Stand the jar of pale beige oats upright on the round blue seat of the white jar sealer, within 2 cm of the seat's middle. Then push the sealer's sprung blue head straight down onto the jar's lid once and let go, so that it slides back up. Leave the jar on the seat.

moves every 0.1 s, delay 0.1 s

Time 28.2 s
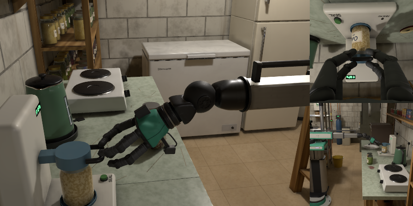C523 R473593397415550486516500401020t519481647i518517646m482519647r482480647e550562409

R515500503500500500500m500499499
R513504502500500497500r500501500
R509508501501500495500
R504507501501500496500
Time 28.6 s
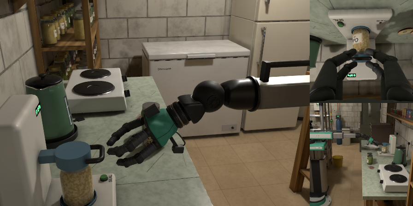C523 R479594398415551486516500401020t519481647i518517646m482518647r482481647e556562410

hold
hold
R500501500500500499500
R499507500501500496500
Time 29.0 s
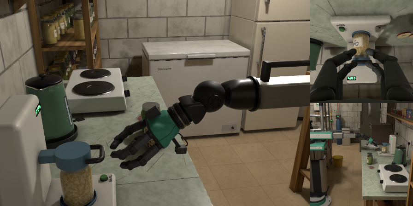C523 R480595398417554487516500401020t519481647i518517646m482518647r482481647e556562410

R497512499501500493500
R491513498501500492500
R486511498501500493500
R484506498
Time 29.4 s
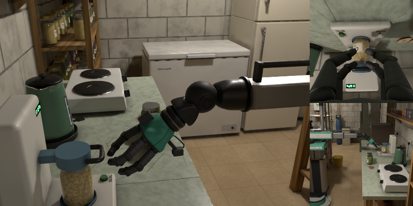C523 R477600397422562488516500401020t519481647i518517646m482518647r482481647e551562409

R486502498
R493501499
R498500499
hold
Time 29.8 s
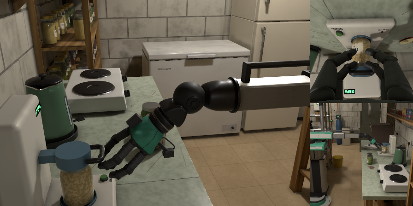C523 R472602397424564488516500401020t519481647i518517646m482518647r482481647e544562408

R500500500
hold
R500496500e500495500
R500488500e500488500
R500480500e500482501
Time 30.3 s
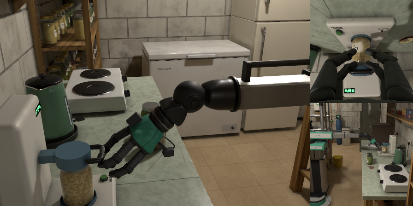C523 R472600397424563488516500401020t519481647i518517646m482518647r482481647e544562408

R500473500r500501500e501478501
R500471500e502478501
R500473500e502478500
R500475500e501479500
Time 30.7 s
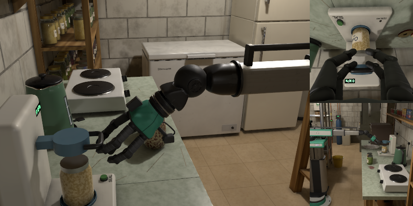C523 R472590397423562488516500401020t519481647i518517646m482518647r482481647e545552408

R500475500r500502499e500479500
R500478500e499479500
R500485500e498482500
Re499492500
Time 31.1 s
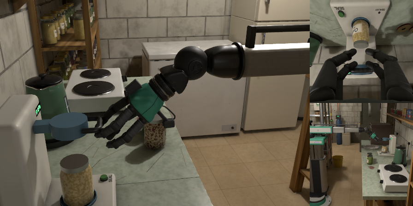C523 R472580397423563488516500401020t519481647i518517646m482518647r482482647e544542408

hold
hold
Rm500499500
hold
R503500500t500495500i500507500m500505500r500495499
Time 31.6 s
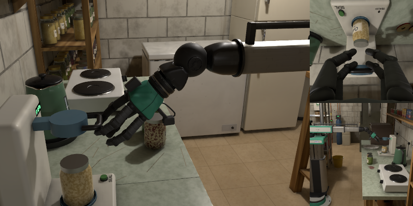C523 R472580397424563488516500401020t519481647i518517646m482518647r482482647e544541408

R510501501500500499500t500486500i500515500m500516499r500484499
R519503503501500498500t500479500i500522500m500525499r500473499
R530504505501500497500t500476500i500525500m500526500r500472500
R536505506500500497500t500475499i500527500m500526500r500474500
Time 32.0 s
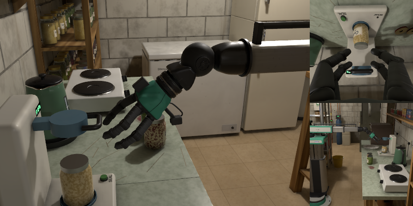C523 R478581398425565488516500401055t519464647i518535647m482537646r482463646e548541409

R537504506500500497500t500475500i500527500m500525500r500476501
R533503505500500497500t500473500i500526500m500525500r500477501
R525502504t500484500r500484500
R517502503i500508499
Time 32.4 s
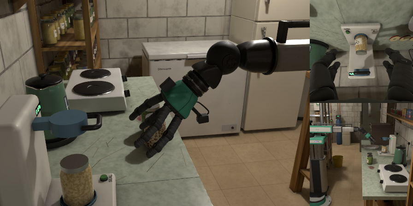C523 R494582400427568488516499401125t519429647i518570647m482570647r482430647e562540411

R508502502t500499499
hold
Ri500501500
hold
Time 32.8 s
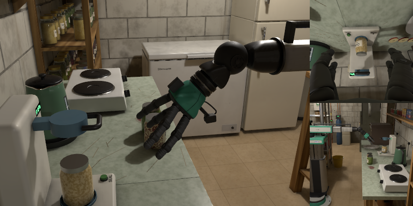C523 R497582401428568488516499401126t519426646i518573647m482574647r482426647e566541412

hold
hold
hold
hold
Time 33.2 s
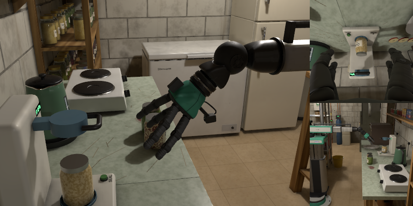C523 R497583401428568488516499401126t519426646i518574647m482574647r482426647e566541412

hold
hold
hold
